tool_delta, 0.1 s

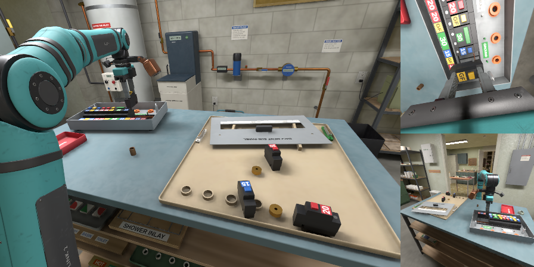R -341 233 832, 0 100 -1, 10 1 99, 44. Base. Camera 1268, -3 49 87, 100 6 0

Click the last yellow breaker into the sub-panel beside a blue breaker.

R512509512499500502490 B500500500
